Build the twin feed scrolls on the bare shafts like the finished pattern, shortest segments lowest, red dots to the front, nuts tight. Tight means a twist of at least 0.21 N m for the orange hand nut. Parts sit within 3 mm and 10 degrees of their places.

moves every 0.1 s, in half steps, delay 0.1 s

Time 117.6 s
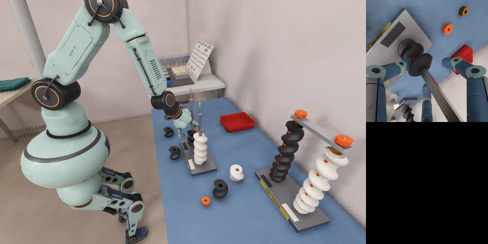C534 R501628414547583530570444544061t500462646i533519647m467519647e440495403

R500504500
Rt500500501
hold
Rt500497501i503502500m497502500
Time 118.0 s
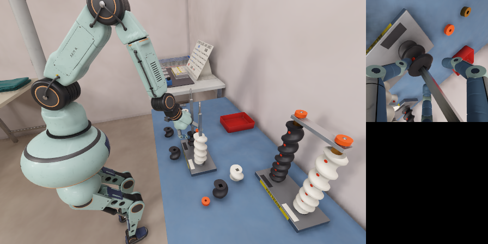C534 R501629414547583529570444544061t500462647i533519647m467519647e440495403

R497498499t500494500i505503500m495503500
R496498498t500494500
R494496497
R493496495t500499500
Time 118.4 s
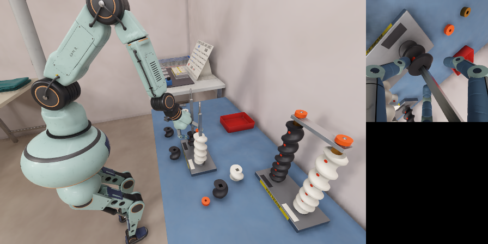C534 R501629414547583529570444544071t500456647i537522647m463521647e440495402

R493496495
R493498495
hold
hold
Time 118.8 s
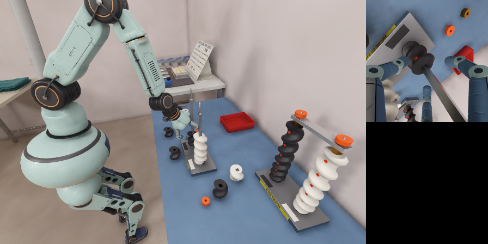C534 R499628413547583529570444544072t500455647i538522647m462522647e439494402

hold
R490482494
R479464487
R467444480
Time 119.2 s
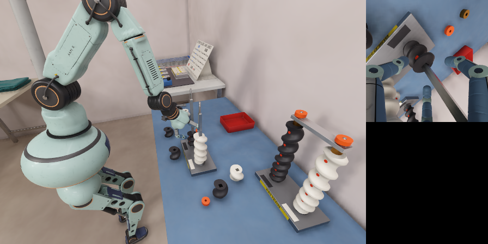C534 R497624411547583529570444544072t500456647i538522647m462522647e436491401

R461430477t500501500i499499500
R457420481497500506500
R457418493494500513500
R465432511489502516500
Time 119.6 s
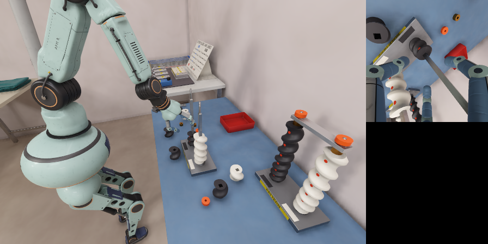C534 R488608408544585528572448545071t500456647i538521647m462522647e419477401

R475448524487502517500
R481458532488502519500
R485462537486502520500
R484470551484502521500
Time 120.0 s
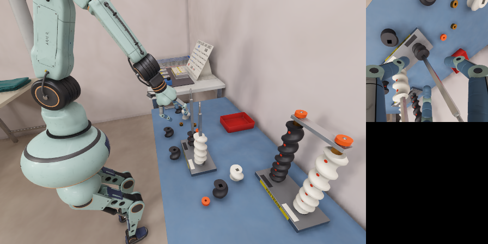C534 R483598415533593519579462548071t500456647i537521647m462522647e406472406

R484476563484502521500
R485484574484502521500
R487496593485502522500
R487510609487504521500
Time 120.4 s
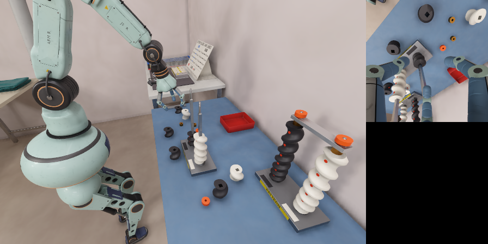C534 R479594432517598508584481551071t500456647i537521647m462522647e406472412

R489524615490504518500
R493532618494502513500
R496540616496502509500
R496548616498504504500
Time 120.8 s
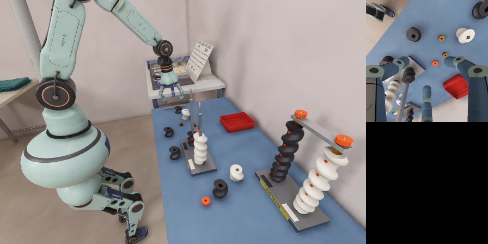C534 R477601457507600501586494550071t500456647i537521647m462522647e415480424

R497554613
R498556608499502498500
R503560607498502497500
R503564605495502496500
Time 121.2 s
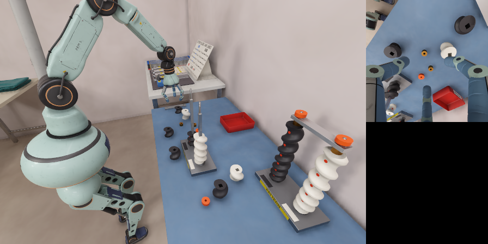C534 R476613481507600498587495548071t500456647i537521647m462522647e422492440

R505570604493504495500
R507572600490504494500
R509574594488502495500
R511572582487502498500
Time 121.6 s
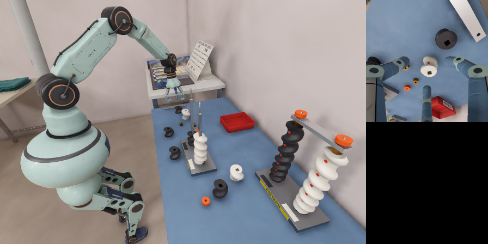C534 R478628502510599488588497547071t500456647i537521647m462522647e426512457

R511560563488502500500
R508544542490502499500
R502522520
R502506503
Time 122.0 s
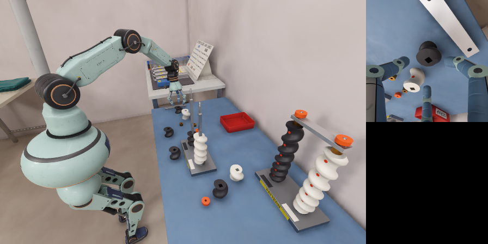C534 R479638512509598481589501545071t500456647i537521647m462522647e427529466

hold
hold
R500500500
hold
R500506500
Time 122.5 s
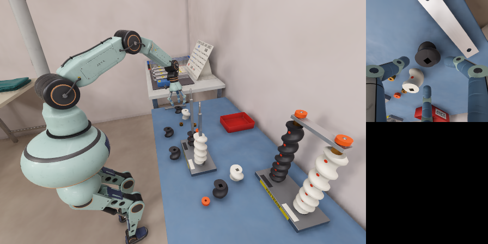C534 R479638512510598481589500546071t500456647i537521647m462522647e428528466

R498516501500502500500
R498528501
R498534501
R500534500
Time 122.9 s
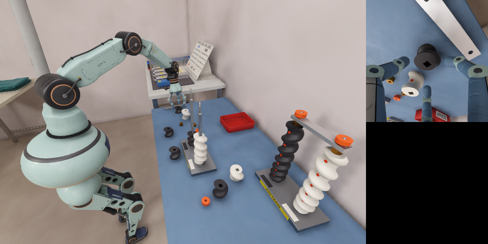C534 R479642512509598481589500545071t500456647i537521647m462522647e428532467

R500534500t500503500i497499500m502499500
R501528502t500506500i495498500m505497500
R501524502i495497500
R501514502t500507500i495497500m505497500
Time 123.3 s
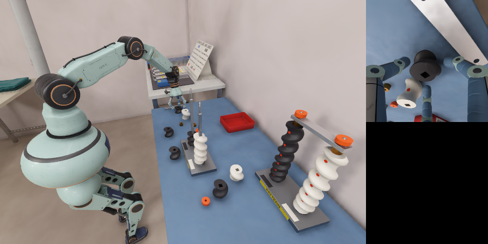C534 R479649512509598481589500545065t500460647i535520647m465520647e429537468

Rt500507499i495497499m505497499
Rt500507499i495497499m505497499
Rt500507500i495497500m505497500
Rt500505500m504498500
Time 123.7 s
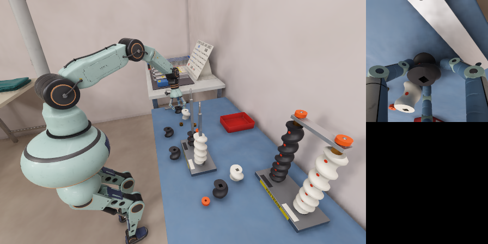C534 R479650512509598481589500545051t500468647i529517646m470517646e429538468

Rt500505500i496498500m504498500
Rt500506500i496497500m504498500
Rt500506500i495497500m504498500
Rt500501500i499499500m501499500
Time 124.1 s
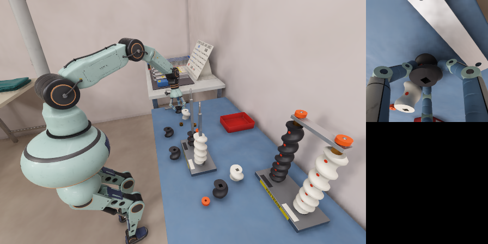C534 R479650512509598481589500545042t500474647i525515647m474516647e429537468

R500502500t500503498i494497497m507496497
Rt500507496i489494495m512493495
Rt500510496i486493494m515492494
hold
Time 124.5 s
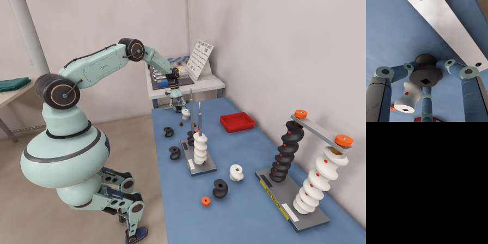C534 R479651512510598481589500545037t500476646i523513646m475514646e429538468

R500492500
R499480498
R501458497
R501436495
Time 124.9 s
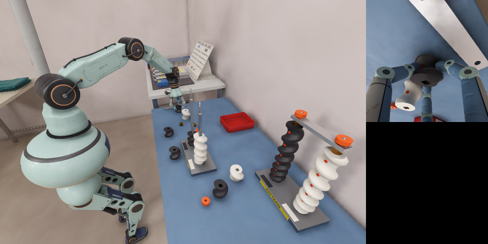C534 R479648512509598481589500545034t500478645i522513646m476513646e428534467

R503420485
R505406474
R510398462499498498500
R513398451
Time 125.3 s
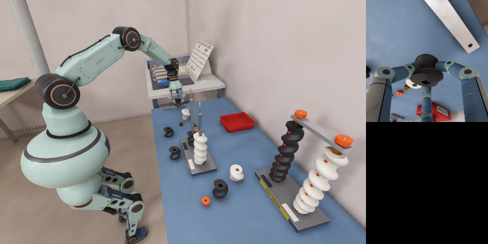C534 R480629508510598482589499545034t500478645i522513646m476513646e426517461

R514402441497498499500
R519404433
R519410429497498499500
R520412423497498499500
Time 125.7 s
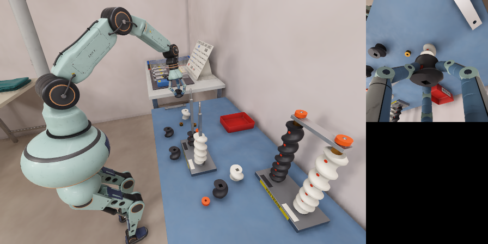C534 R483608495512598481588498547034t500478645i522513646m476513646e424501450

R519416422497498499500
R521420421i488495496m513495495
R522422415497498499500
R523426412
